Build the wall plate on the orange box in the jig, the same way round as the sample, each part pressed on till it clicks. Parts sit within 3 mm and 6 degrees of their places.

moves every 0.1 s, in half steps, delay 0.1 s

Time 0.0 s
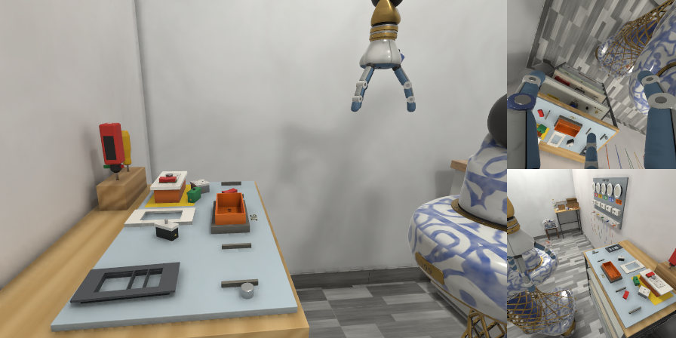C516 R577510421501600500513500401142t500418647i571541647m429541647e637432369

hold
B504498500
B514492500
B525486500
B531482500
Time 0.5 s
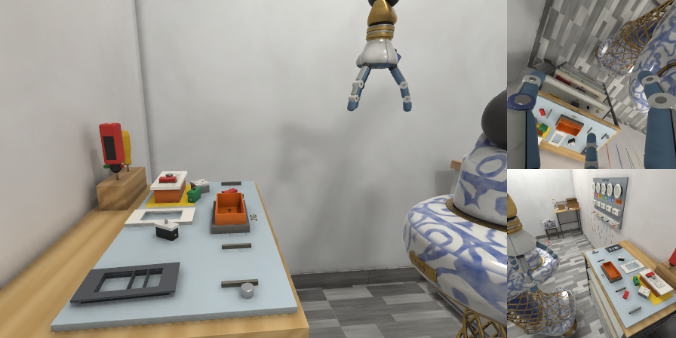C516 R574510422500600500513500401142t500418647i571541647m429541647e635432370

B530482500
B523486500
B511494500
hold
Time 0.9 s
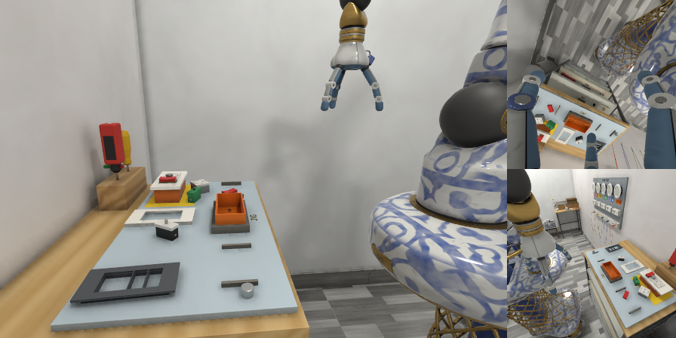C516 R560510428501600500513500401142t500418647i571541647m429541647e621432376

hold
hold
hold
hold
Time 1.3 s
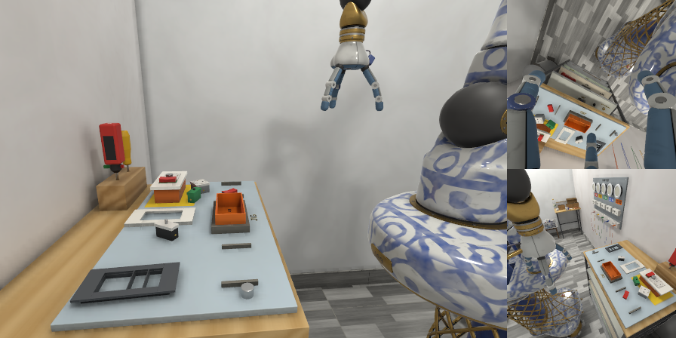C516 R561510428501600500513500401142t500418647i571541647m429541647e621432376

hold
hold
R482508483500506500500t500505500i496498500m504498500
R462520465500512500500t500510500i491495500m509495500
R440532446500522500500t500511500i490494500m510494500
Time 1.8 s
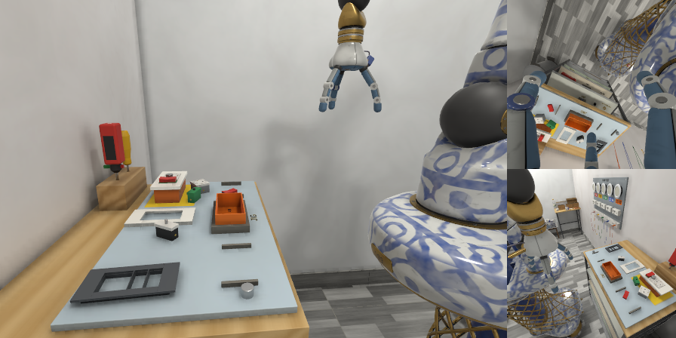C516 R558511425501600500510500401141t500421647i568539647m432539647e620432375

R424540433500530500500t500510500i491495500m509495500
R417542425500534500500t500507500i491495500m509495500
R416542424499538503500t500505500i491495500m509495500
R416544424499542503500t500505500i491495500m509495500
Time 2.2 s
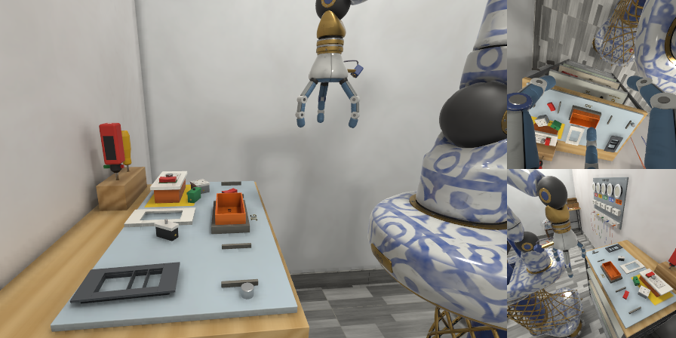C516 R543520411502600501488501401114t500434647i556532647m444532647e609429373

R416544424498542501500t500506500i492495500m508495500
R415544422498544501500t500507500i497498500m503498500
R418542423499546503500t500508500i497498500m503498500
R418542423499546503500t500501500i494497500m506497500
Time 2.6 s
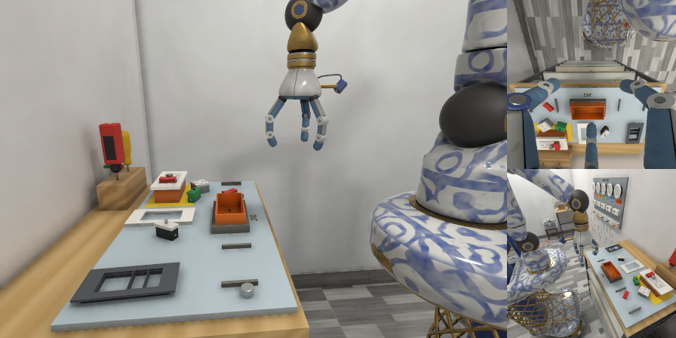C516 R525530395502600501456502410097t500441647i548528647m452528647e591428368

R416544424499546503500t500513499i477487496m523487496
R415544422498546501500t500501500i500500499m500500499
R416542424498546501500t500501500i506503500
R416544424499544503500
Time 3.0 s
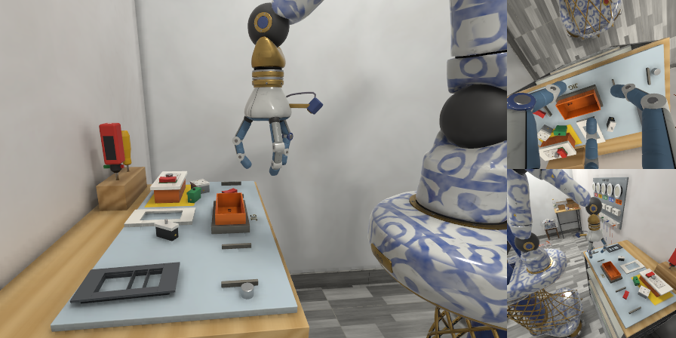C516 R507539378502600501428502431077t500448647i538522646m462522646e572431359

R416544424499542503500
R416542424498542501500i502501500e426546443
R416542424498540501500
R415544422499538503500
